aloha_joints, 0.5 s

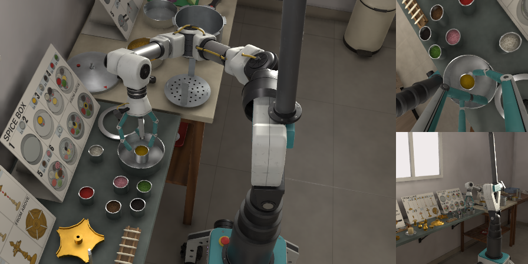R joints 65 48 -53 116 -92 99 -49, 419 -93 68, -10 27 -96, 34 -89 -29, 74, tips 0 53 155, 33 19 200, -33 19 199. Torso joints 250. Camera 246 1029 1479, 0 -66 -76, -99 -9 8
[1.131, 0.831, -0.918, 2.033, -1.602, 1.729, -0.849, 0.42, 0.000, 0.053, 0.155, 0.033, 0.019, 0.200, -0.033, 0.019, 0.199, 0.250]

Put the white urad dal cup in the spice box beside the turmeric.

[1.405, 0.680, -1.172, 1.869, -1.678, 1.811, -1.139, 0.42, 0.000, 0.054, 0.154, 0.033, 0.019, 0.200, -0.033, 0.020, 0.199, 0.250]
